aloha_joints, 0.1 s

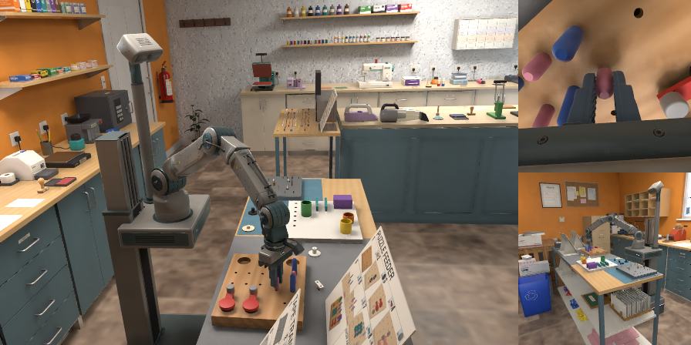R joints 35 52 -16 72 15 58 -19, 514 -438 69, -1 0 -100, -55 -83 1, 16. Torso joints 532. Base. Camera 593 -1512 814, -10 94 -34, 99 9 -4
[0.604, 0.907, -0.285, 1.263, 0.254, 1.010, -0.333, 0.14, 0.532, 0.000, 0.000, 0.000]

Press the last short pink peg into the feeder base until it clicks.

[0.607, 0.918, -0.281, 1.265, 0.257, 0.997, -0.335, 0.09, 0.532, 0.000, 0.000, 0.000]
